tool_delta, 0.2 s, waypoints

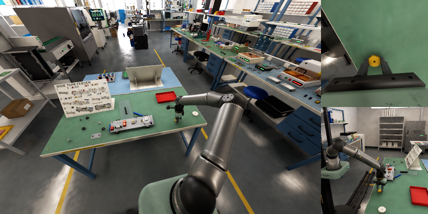R 146 741 601, 0 100 0, 4 0 100, 34. Base. Camera 1565, 0 70 72, 100 0 0

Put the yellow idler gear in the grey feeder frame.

R505499480500500500490
